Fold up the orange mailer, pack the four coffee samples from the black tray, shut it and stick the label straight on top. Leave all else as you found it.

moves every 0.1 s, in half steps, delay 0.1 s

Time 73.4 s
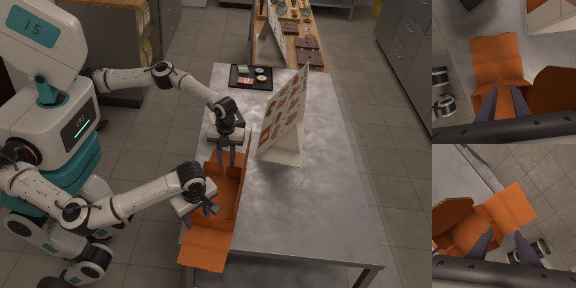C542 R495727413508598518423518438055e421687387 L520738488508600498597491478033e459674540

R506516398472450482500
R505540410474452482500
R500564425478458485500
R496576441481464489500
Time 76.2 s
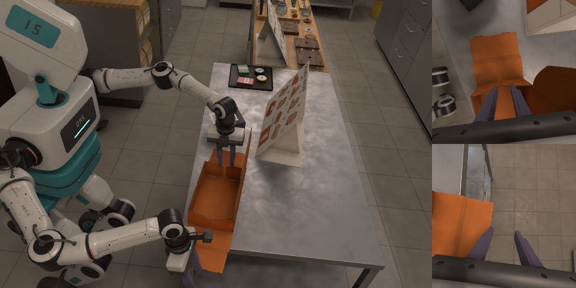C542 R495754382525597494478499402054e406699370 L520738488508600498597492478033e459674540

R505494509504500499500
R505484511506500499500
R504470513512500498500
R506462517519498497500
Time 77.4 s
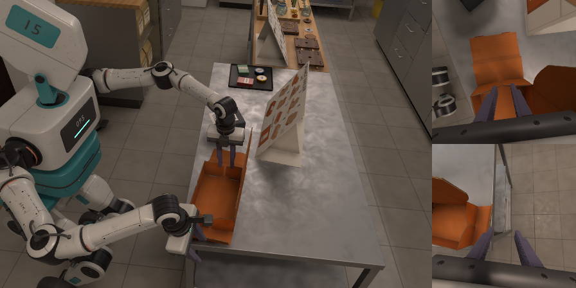C542 R498731395531593519479526406055e408693371 L520738488508600498597492478034e459674540

R496518469494500501500
R489540436485500504500
R488562428479500505500
R489576438477500505500
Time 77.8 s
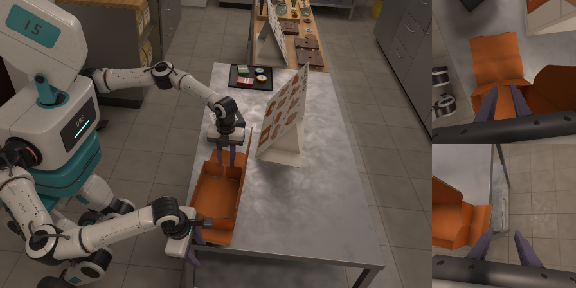C542 R497734389530594515479522405055e406693370 L520738488508600498597492478033e459674540

R493574463477500505500
R496562483481500503500
R501536496490500503500
hold
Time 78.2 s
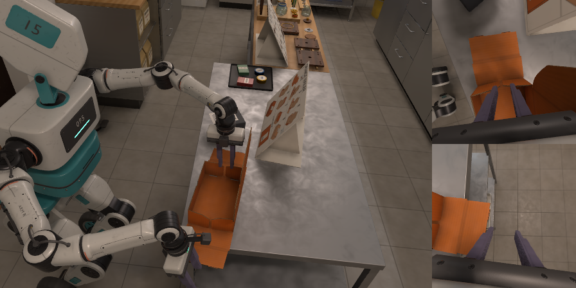C542 R495749380527596499479505402055e404698369 L520738488508600498597492478032e459674540

hold
hold
R505510511502500500500
R509516523506500499500
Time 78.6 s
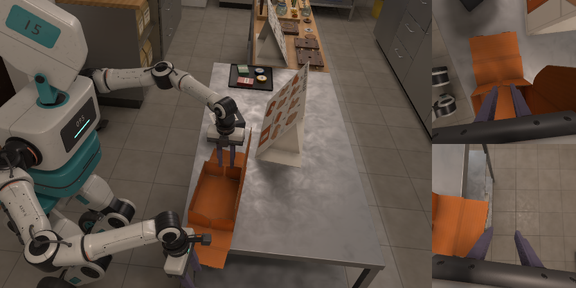C542 R495751380526597498478504402055e405698369 L520738488508600498597492478032e459674540

R509506525517500496500
R507488521529500494500
R507474521535500493500
R507464523538500491500
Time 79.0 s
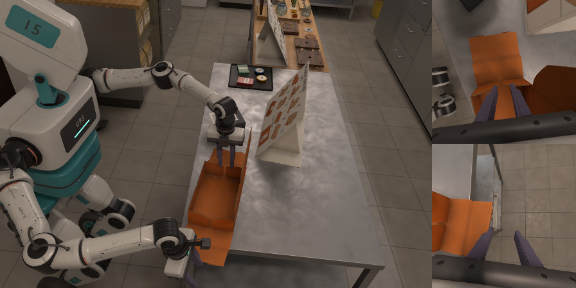C542 R496750384529595513478520404054e404700369 L520738488508600498597492478032e459674540

R508456529538500491500
R509452536535500493500
R513448548535500493500
R515446563533500493500
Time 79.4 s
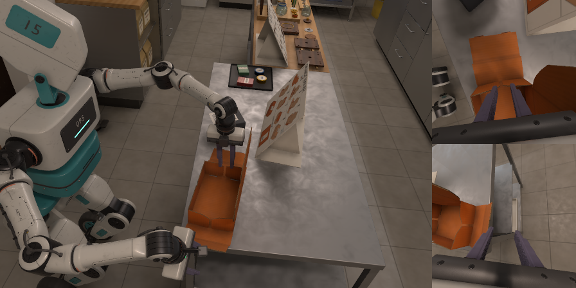C542 R498740391535586538481547414055e402701367 L520738488508600498597492478033e459674540

R518450571519500495500
R521456580506500499500
R521470584
R521488582500500500500
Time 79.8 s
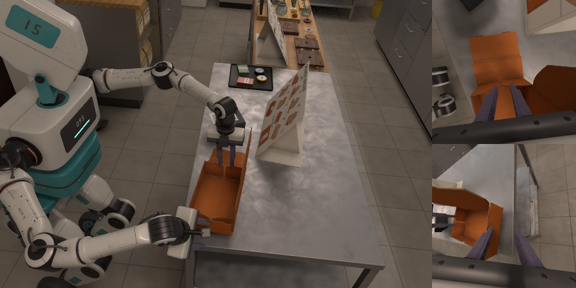C542 R501729408537579549482557420055e405700369 L520738488508600498597492478033e459674540

R520504575
R517518569
R514530559
R513536550
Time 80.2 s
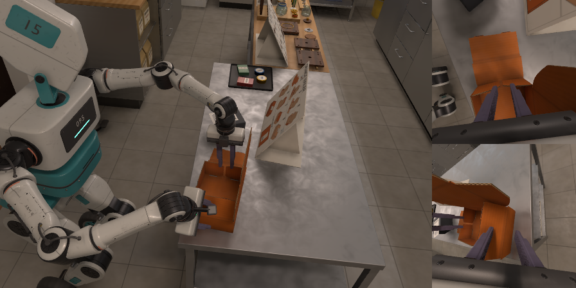C542 R505730424537579549482558420055e410700374 L520738488508600498597492478033e459674540

R510534542
R509532536498500502500
R508526527485500504500
R506520515471500506500
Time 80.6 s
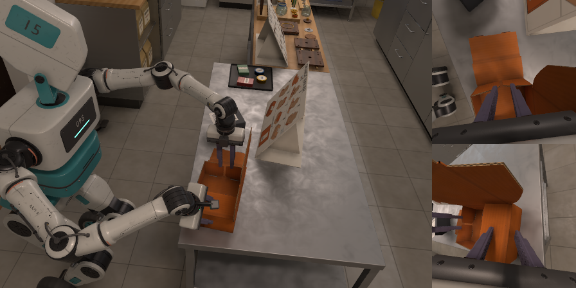C542 R507736432537580547482556419055e413703378 L520738488508600498597492478033e459674540

R503516508465498507500
R501516504464500509500
R502518502464500509500
R504520501464500509500
